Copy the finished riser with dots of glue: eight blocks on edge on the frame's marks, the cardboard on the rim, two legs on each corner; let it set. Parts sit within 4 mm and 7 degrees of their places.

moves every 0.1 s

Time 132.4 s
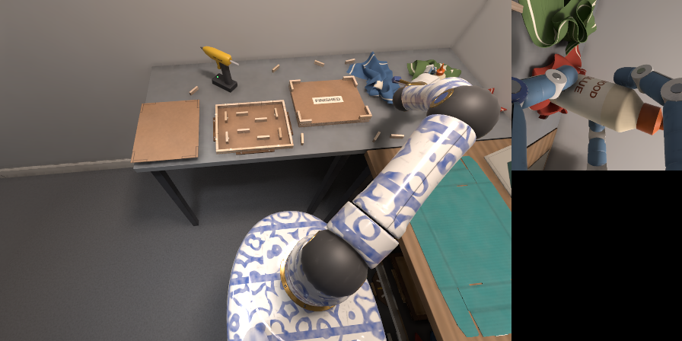C560 R658645422574530561545411490041t500472646i522513645m473516646e589578323 E494560

R516534489507511520500
R510529493504506512500
R504524497
R501521499500501502500
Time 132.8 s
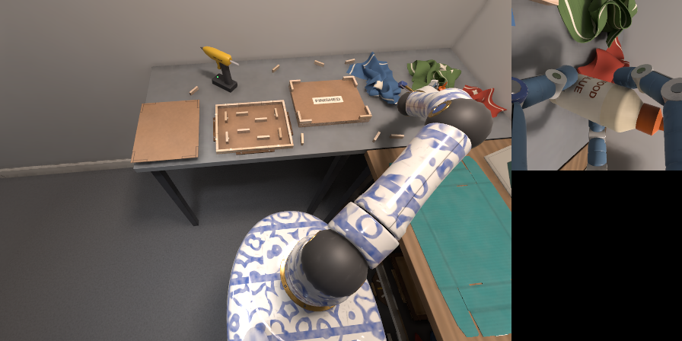C560 R663659419572542555561423478041t500472646i522513645m473516646e592586323 E494560

R500516500
R499511500
hold
R500501500
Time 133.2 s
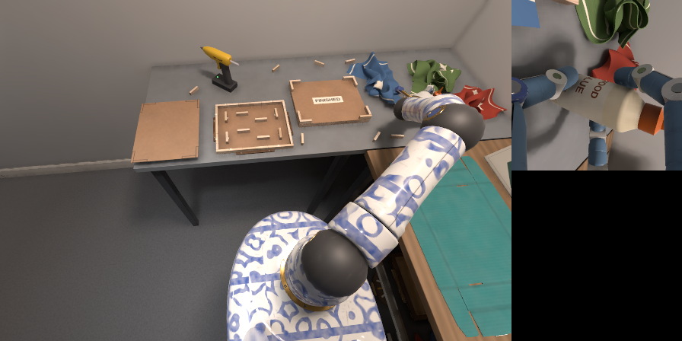C560 R663664419572542555561424478041t500472646i523513645m473517646e593589324 E494560

R500501500m505492498
hold
hold
R500500500t500502499i499500500m502496499
R500499500t500499500i500499500m501500500
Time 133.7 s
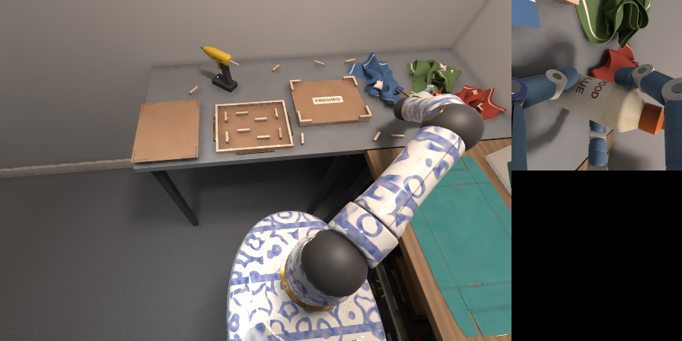C560 R663664419572542555561424478042t500472646i523514646m473517646e593589324 E494560

Ri501500500m499500500
hold
R500497500t500499500i501501500m499500500
R498495500t500498500i502502500m499500500
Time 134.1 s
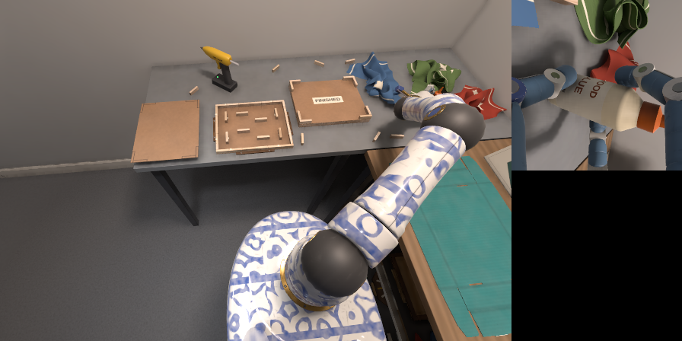C560 R663663419572542555561424478045t500470646i524514646m471518646e593589324 E494560

R491495495t500490500i508505500m493504500e502491494
R484495488t500485500i513508500m488506500
R479491483i512507501
R477488483i509505501m494502501
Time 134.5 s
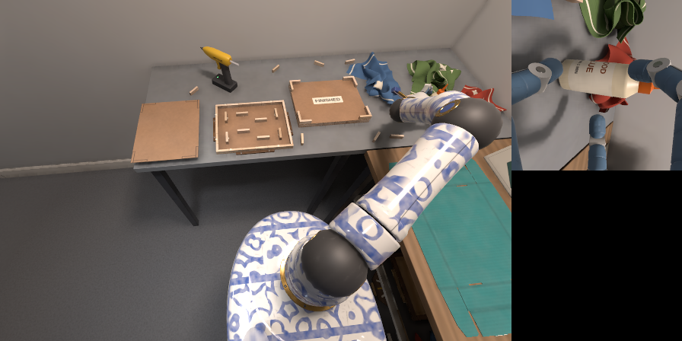C560 R655660414572542555561424478071t500456646i536521646m461523646e593583321 E494560

R478485484m499500500
R482485486
R490490492
hold
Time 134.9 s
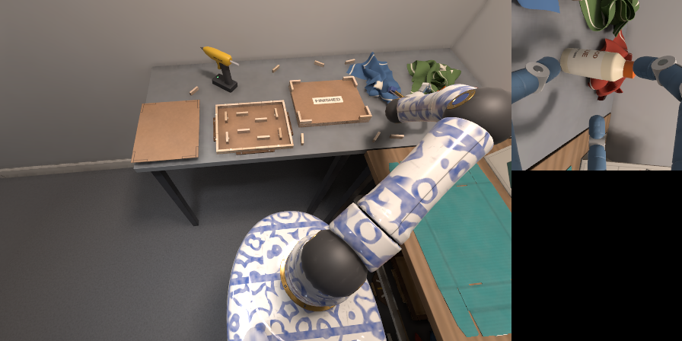C560 R649655409572542555561424478074t500455646i539523647m461523646e591574317 E494560

hold
hold
hold
hold
R499492500t500505501i495497500m505497501
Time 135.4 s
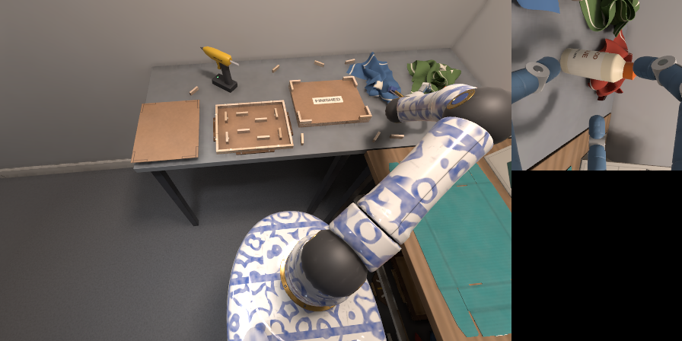C560 R649655409572542555561424478074t500455646i539523647m461523646e591574317 E494560

R499484500t500511501i490494500m509494501
R500481500t500512500i490494500m510494500
R501483500t500512500i489494500m511494500
R500490500t500513500i489494500m511494500
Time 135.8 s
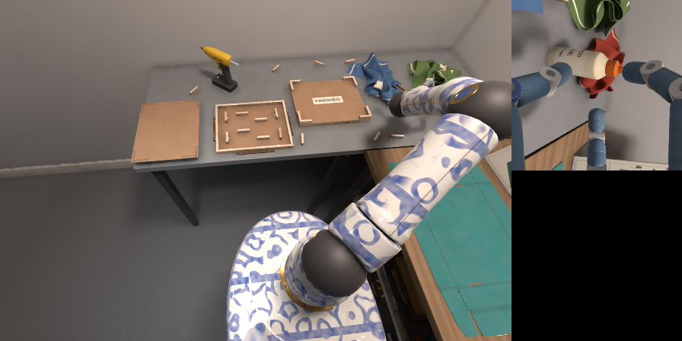C560 R649649409572542555561424478050t500468647i529517647m471517647e589569316 E494560

Rt500512500i489494500m511494500
R500500500t500503499i497498499m504498499
Rt500506498i492495497m508495497
Rt500502500i497498500m503498500
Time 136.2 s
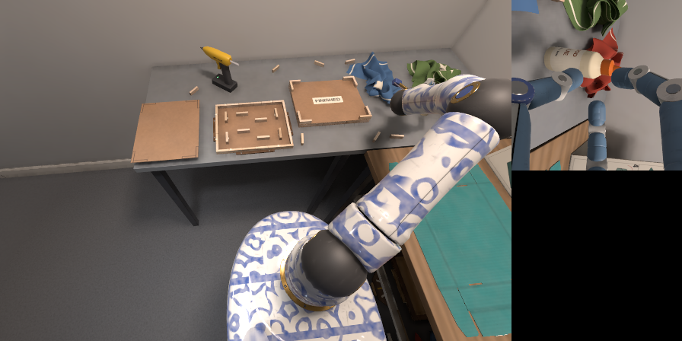C560 R649648409572542555561424478030t500477646i520512646m480512646e588568316 E494560

Rt500504499i496497499m504498499 B500502500
Rt500504499i495497498m505497498 B500507500
Rt500499500i501500500m500500501 B499512500
Rt500502500i497498499m503498499 B498518500
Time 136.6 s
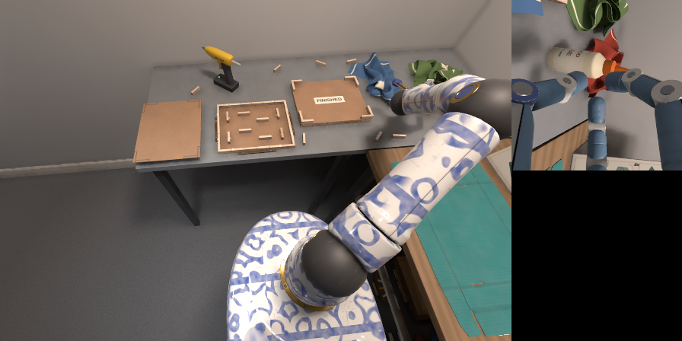C560 R649648409572542555561424478019t500482645i515509645m485509645e588568315 E494560

Rt500498502i503501502m498501502 B498522500
Rt500501500i499499500m502499499 B498527500
Rt500498501i502502502m498501501 B498531500
Rt500499500 B497536500
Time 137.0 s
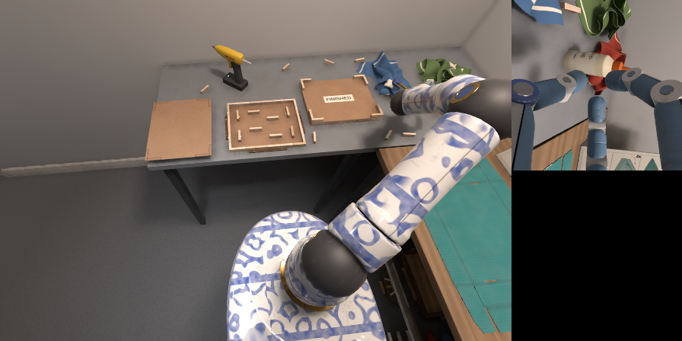C560 R649648409572542555561424478020t500481646i516509646m485509646e588569316 E494560

B496540500
Ri501500500 B496544500
B496547500
B496551500
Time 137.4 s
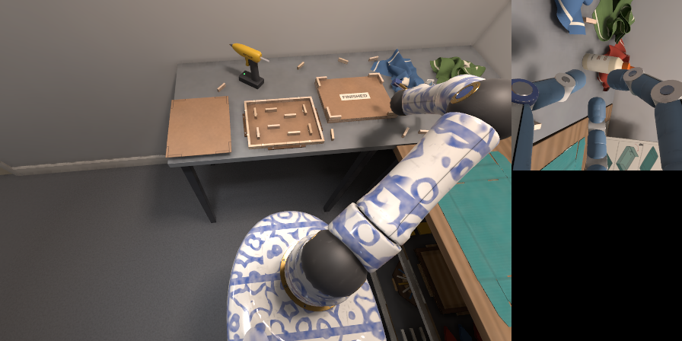C560 R649648409572542555561424478023t500480646i517510647m483510646e588568316 E494560

B496554500
B495556500
B495558500
B495560500
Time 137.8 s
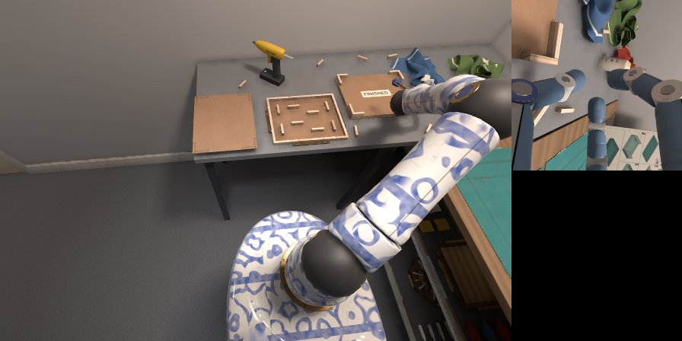C560 R649648409572542555561424478023t500480646i517510647m483510646e588568316 E494560

B495562500
B495562500
B495563500
B495563500
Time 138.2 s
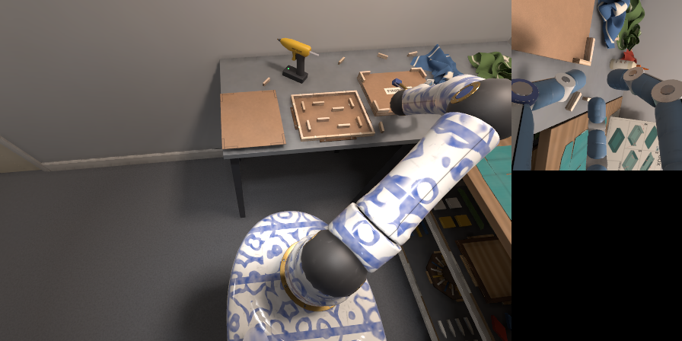C560 R649648409572542555561424478023t500480646i517510647m483510646e588568316 E494560

B495562500
B495561500
B495561499
B495559500
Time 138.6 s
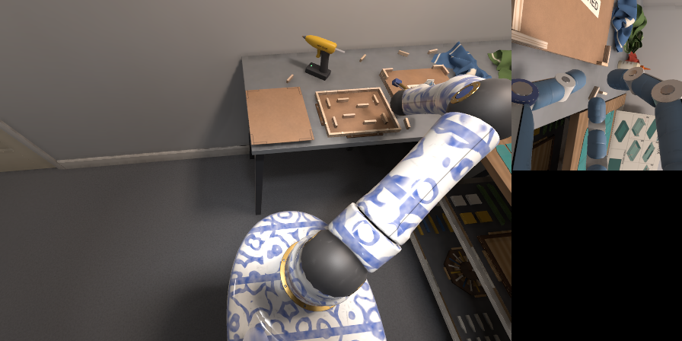C560 R649648409572542555561424478023t500480646i517510647m483510646e588568316 E494560

B495557500
B495554500
B496552500
B496549500
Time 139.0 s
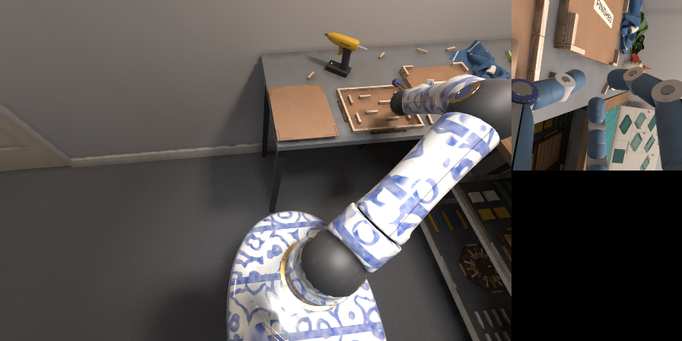C560 R649648409572542555561424478023t500480646i517510647m483510646e588568316 E494560

B496545500
B496541500
B497537500
B498533500
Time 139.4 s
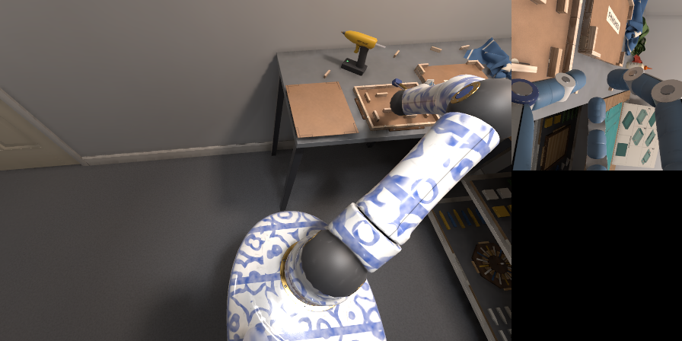C560 R649648409572542555561424478023t500480646i517510647m483510646e589568316 E494560

B498528500
B498523500
B498518500
B499514500
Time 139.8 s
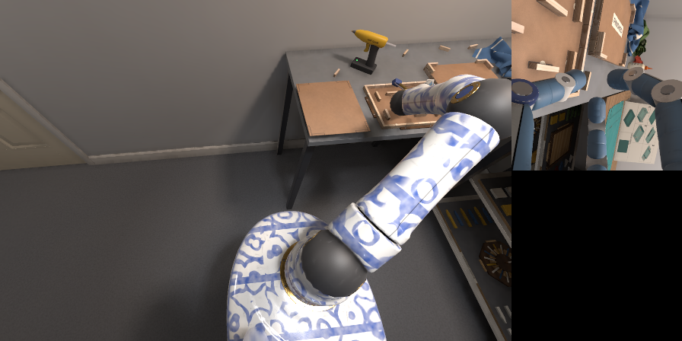C560 R649648409572542555561424478023t500480646i517510647m483510646e589568316 E494560

B499509500
hold
hold
hold
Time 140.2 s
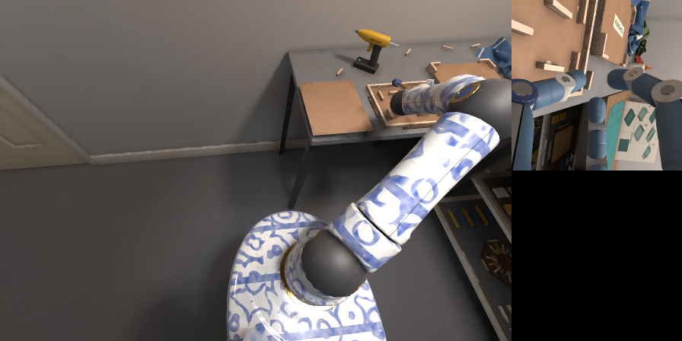C560 R649648409572542555561424478023t500480646i517510647m483510646e588568316 E494560

hold
hold
R499500501
R496499505501502500500
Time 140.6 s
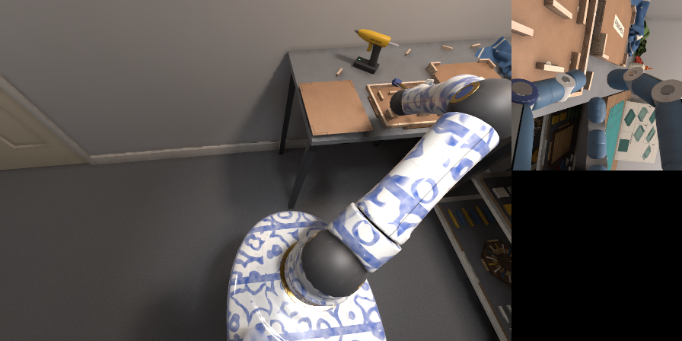C560 R649648410572542555561424478023t500480646i517510647m483510646e588569316 E494560

R490499511504504501500
R482499519506507501500e485506520
R472499526508510501500e476509529
R460499530509513502500e468512535
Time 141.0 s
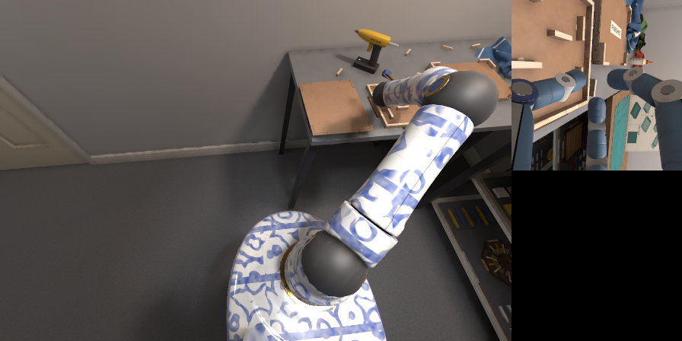C560 R640647418578539550559428464023t500480646i517510647m483510646e583571323 E494560

R448501531511515502500e460514538
R436501529512516502500e452516539
R424504525512517503500e444518537
R412506518511517503500e437519533
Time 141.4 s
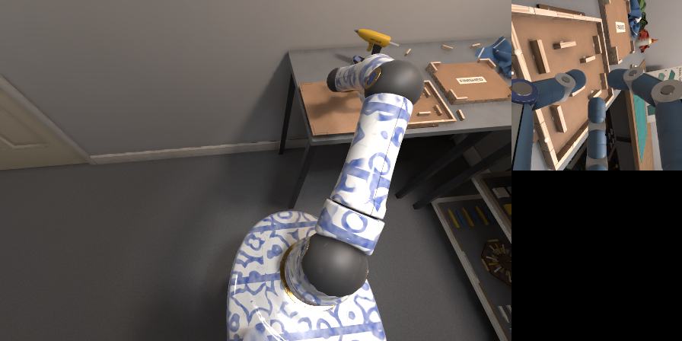C560 R613649429586535537551438440023t500480646i517510647m483510646e564577339 E494560

R403506509510517503500e432519528
R398508500509517503500e429520521
R399509492508515503500e429519513
R403509485506513503500e435518506
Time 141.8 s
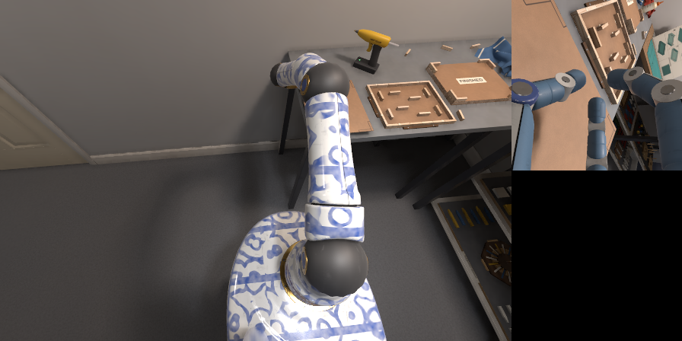C560 R572652427591535522538449423023t500480646i517510647m483510646e535585347 E494560

R411507480504512503500e442517500
R423507478503510502500e451515496
R439505480502507501500e462512496
R457504484501505501500e474509496
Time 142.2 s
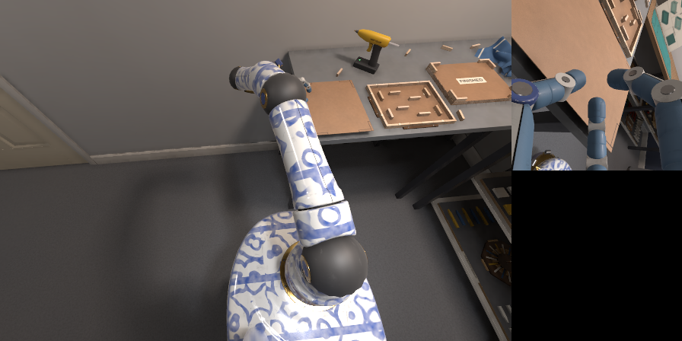C560 R542655418592537512530453417023t500480646i517510647m483510646e514590347 E494560

R477502490e484505497
R492501496
hold
hold
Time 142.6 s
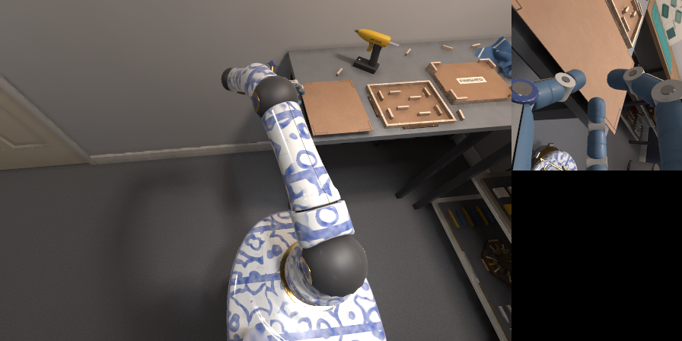C560 R538655416592537511529453416023t500480646i517510647m483510646e510591346 E494560

R500502500
R500513500
R500524500
R500529500
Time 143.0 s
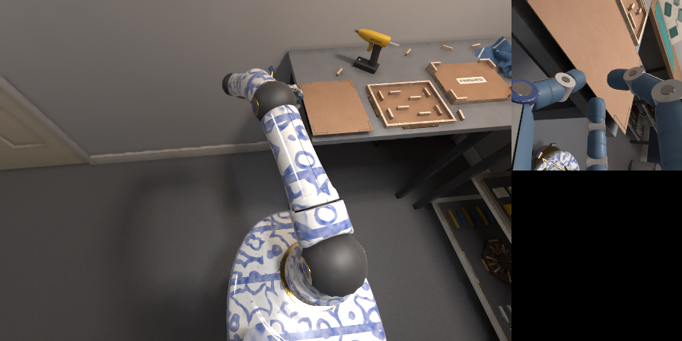C560 R538662416592537510528453416023t500480646i517510647m483510646e510595346 E494560

R500527499
R500516499
R500506500
hold
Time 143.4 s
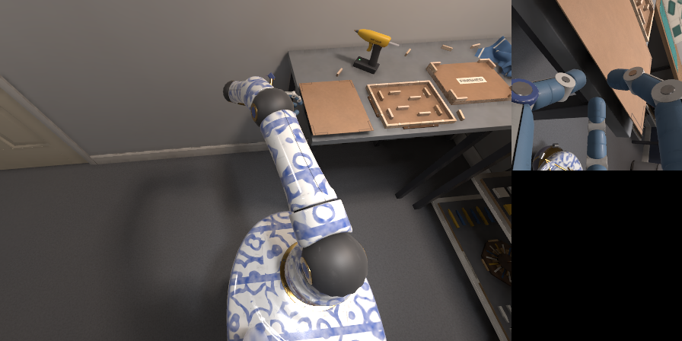C560 R538667416592537510528453416023t500480646i517510647m483510646e509601347 E494560

hold
R509504501
R517508502
R520509503
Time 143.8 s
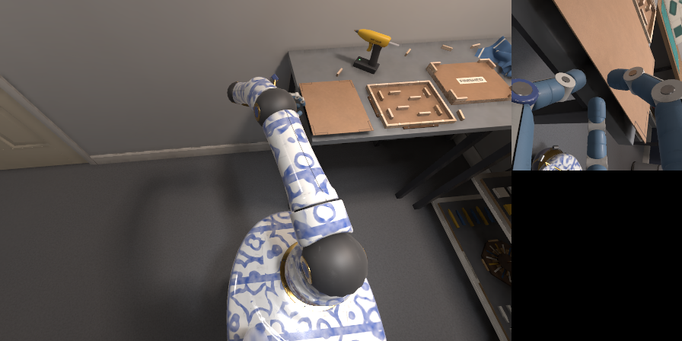C560 R542670417592537510528453416023t500480646i517510647m483510646e511601348 E494560

R519506502
R518503501
R516501501
R510500501
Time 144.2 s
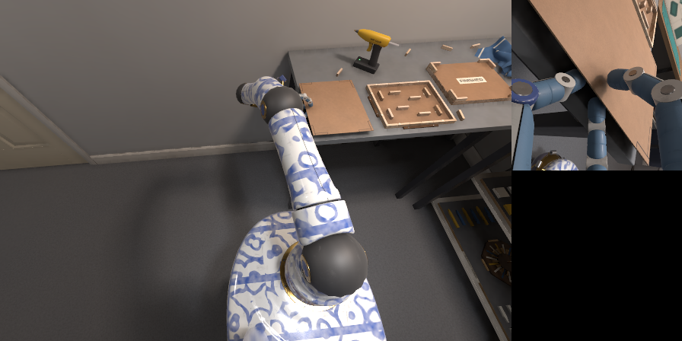C560 R549671418592537510528453416023t500480646i517510647m483510646e514601349 E494560

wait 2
Rt500502500i498499500m502499500
Rt500505500i496498500m504498500
Ri496498500
Rt500505500i496498500m504497500
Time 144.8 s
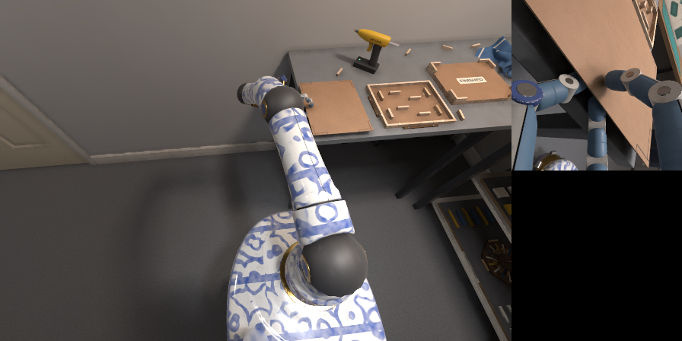C560 R550671418592538511529453416017t500484646i515508647m486509646e515600349 E494560

Rt500505500i496498500m504497500
Ri496498500m504497500
Rt500505500i495497500m504498500
Rt500505500i500500499m504498500
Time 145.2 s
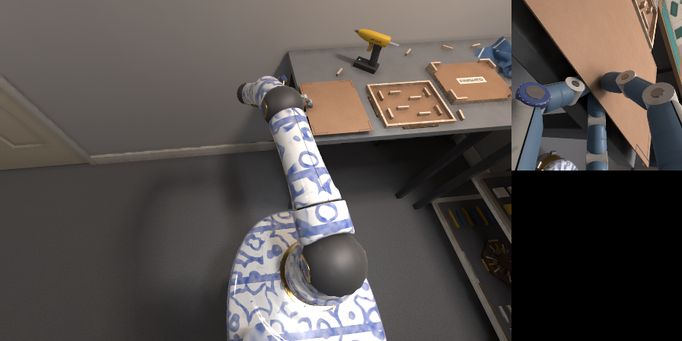C560 R550671418592537511529453416007t500489646i511507647m490506647e515600349 E494560

Rt500505500i500500499m504498500
Rt500505500m504497500
Rt500501499i498499499m501499499
Rt500509494i487492493m511493492
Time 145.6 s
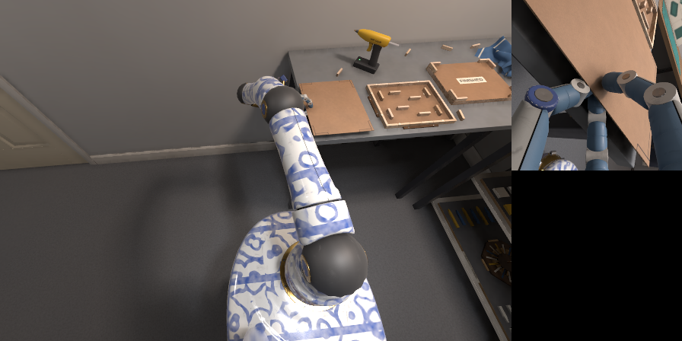C560 R550671418592537511529453416003t500492647i512507647m493504647e515600349 E494560

Rt500517489i477486485m521488483
Rt500519488i475486483m523486482
Ri476486482m522487482
Rt500520487i474485480m524485480
Rt500521486i474484479m525485479
hold
Rt500520486
R500499500500501500500
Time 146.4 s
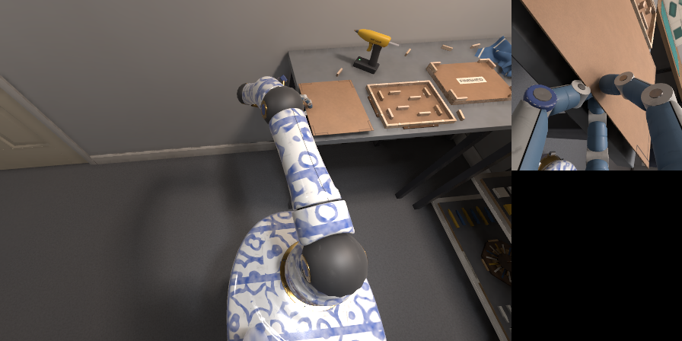C560 R550671418592537510528453416000t500494645i509506646m495503645e515601349 E494560

R500495500501501494500
R500490500502500488500
R500484500502499484500
R500478500502500482500i475485480
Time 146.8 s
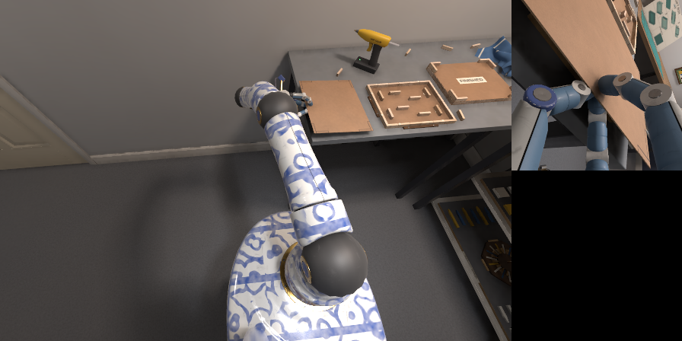C560 R550667418597523511521451415000t500495645i508505645m495503645e511605349 E494560

R500469500502500484500
R500462500501500488500
R504463498501498491500
R510471496501495492500
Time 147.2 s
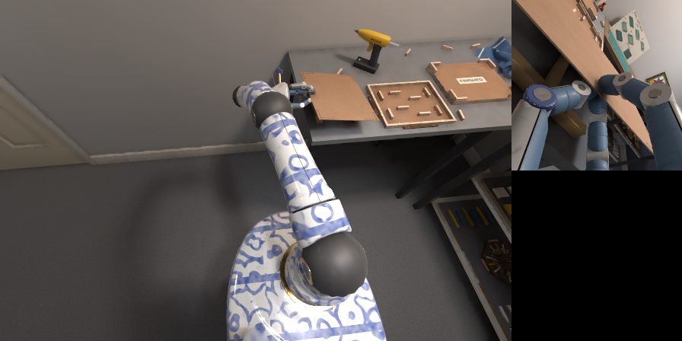C560 R550652418599505512513450414000t500495645i509505645m496504645e509602348 E494560

R521482492501490495500m524485479
R533492487500484498500
R543497483500480499500
R548499481500478500500
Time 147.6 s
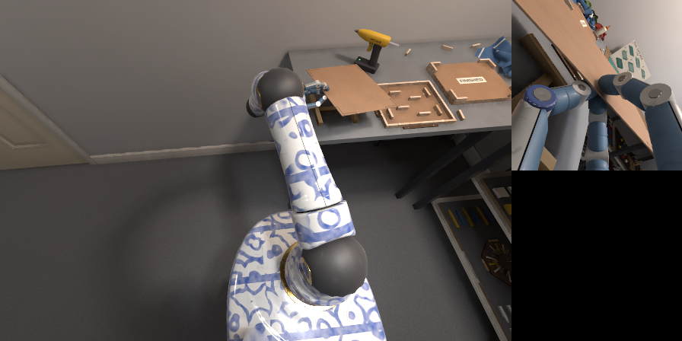C560 R563647414594500534529450418000t500495645i509505645m496504645e513583344 E494560

R551500481500477500500
R553500481499477500500
R556501482499476500500
R557501484500476500500
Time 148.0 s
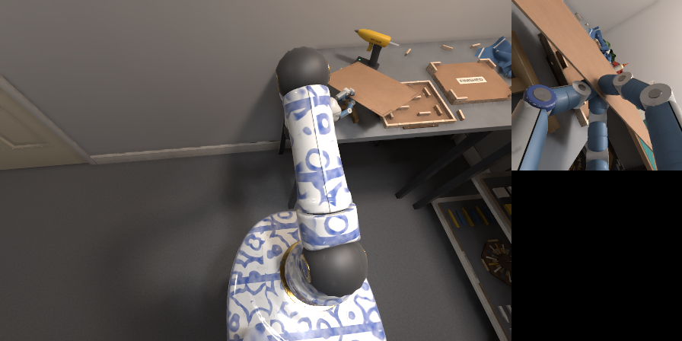C560 R584647407577500563555450433000t500495645i509505645m496504645e522572341 E494560

R558500486500476500500
R558500488500477500500
R558500490500477500500
R559500493500476500500
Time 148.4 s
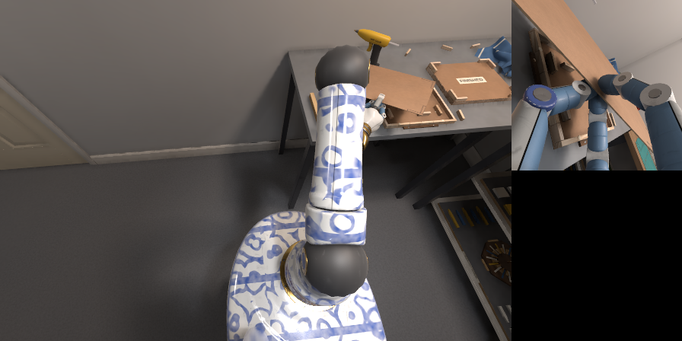C560 R607648403553501585574450455000t500495645i509505645m496504645e542573342 E494560

R559500494500476500500
R560499495500476499500
R560499497501476499500e561533491
R560499499501477500500e561539486
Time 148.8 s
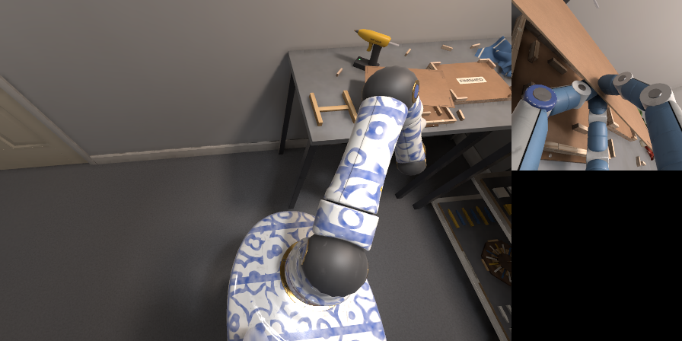C560 R631648401522501598585451481000t500495645i509505645m496504645e567584340 E494560

R557500501500478500500e560544480
R554499502500479499500e558547473
R541499502501484499500e546541473
R527498501501489499500e533533478
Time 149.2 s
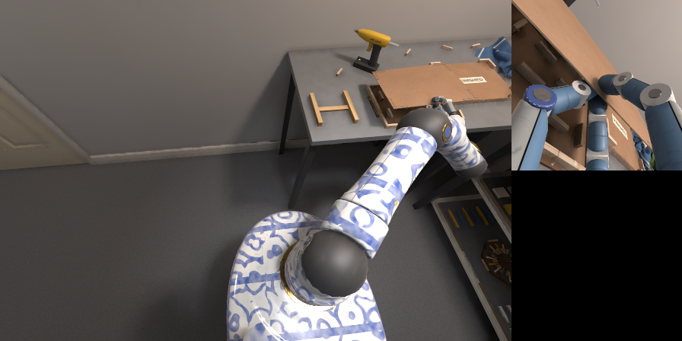C560 R653648401494502600587451506000t500495645i509505645m496504645e590601330 E494560

R512498501
R503498502502498500500
hold
hold
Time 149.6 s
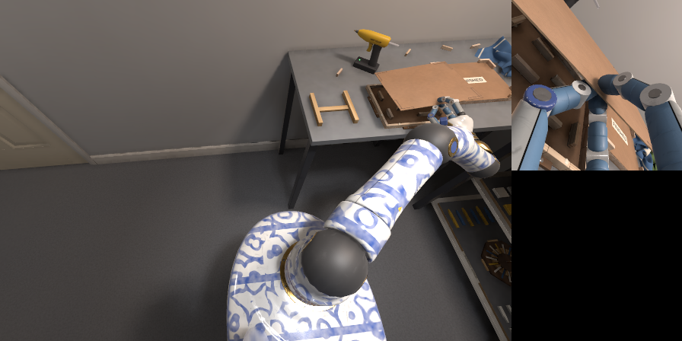C560 R656648401489501599587451510000t500495645i509505645m496504645e594606327 E494560

hold
hold
R499499501
R499499501
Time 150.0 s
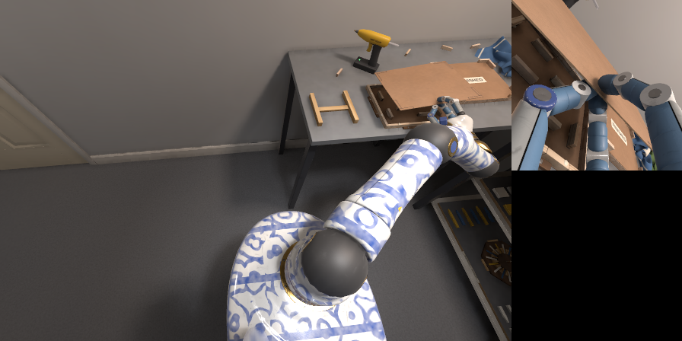C560 R656648401489500599587451509000t500495645i509505645m496504645e594606327 E494560

hold
hold
R499509501500500502500
R499520501500501504500
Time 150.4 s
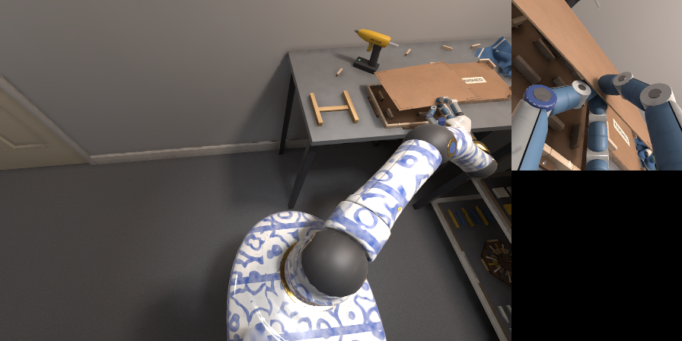C560 R656650402489500599588453509000t500495645i509505645m496504645e594607327 E494560

R499529501500501505500
R498531501499501506500
R499529501499501506500
R499524501500501505500
